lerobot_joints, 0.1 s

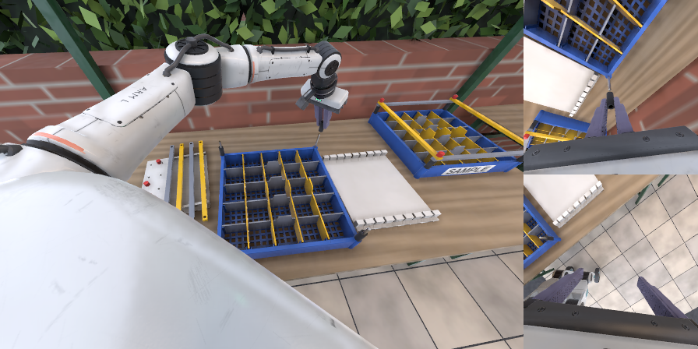R joints 94 77 -66 116 -76 114 47, 350 -370 295, 0 1 -100, -8 -100 -1, 128. L joints 95 18 -101 51 88 -60 26, 731 157 177, 45 -7 -89, 16 99 0, 17. Torso joints 386. Base. Head 33 50. Camera 135 42 550, 54 35 -77, 54 -84 0
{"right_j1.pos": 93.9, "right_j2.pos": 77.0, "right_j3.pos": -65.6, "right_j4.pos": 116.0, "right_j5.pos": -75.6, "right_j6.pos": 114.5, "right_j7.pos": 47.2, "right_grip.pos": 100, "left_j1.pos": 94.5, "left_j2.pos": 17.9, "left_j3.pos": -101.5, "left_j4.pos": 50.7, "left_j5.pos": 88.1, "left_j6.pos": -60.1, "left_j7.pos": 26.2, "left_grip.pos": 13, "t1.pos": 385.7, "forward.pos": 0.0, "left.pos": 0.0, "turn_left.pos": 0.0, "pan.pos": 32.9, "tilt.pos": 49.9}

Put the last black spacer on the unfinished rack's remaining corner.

{"right_j1.pos": 93.9, "right_j2.pos": 77.0, "right_j3.pos": -65.6, "right_j4.pos": 116.0, "right_j5.pos": -75.6, "right_j6.pos": 114.5, "right_j7.pos": 47.2, "right_grip.pos": 100, "left_j1.pos": 94.1, "left_j2.pos": 18.1, "left_j3.pos": -101.5, "left_j4.pos": 51.0, "left_j5.pos": 87.7, "left_j6.pos": -59.7, "left_j7.pos": 26.4, "left_grip.pos": 0, "t1.pos": 385.6, "forward.pos": 0.0, "left.pos": 0.0, "turn_left.pos": 0.0, "pan.pos": 32.9, "tilt.pos": 50.0}
